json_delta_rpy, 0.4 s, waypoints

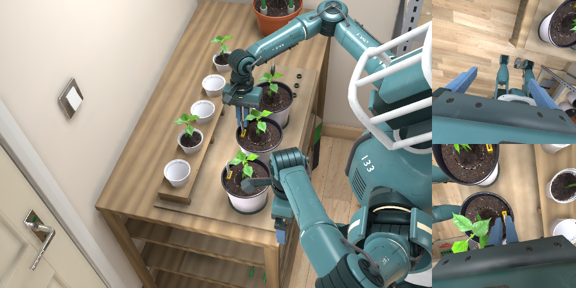R 489 -181 1011, -1 21 -98, 100 0 -1, 9. L 280 178 1125, 0 0 -100, -1 -100 0, 110. Base. Camera 174 730 2111, 26 -57 -78, -95 -29 -11

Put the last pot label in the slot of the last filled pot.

{"right": {"position": {"x": 26.8, "y": -57.5, "z": 32.4}, "rotation": {"roll": 0.0, "pitch": -0.1, "yaw": 0.0}, "grip": 0.20}, "left": {"position": {"x": 0.1, "y": 0.1, "z": -0.1}}, "base": {"forward": -0.1, "left": 0.1, "turn_left": 0.0}}
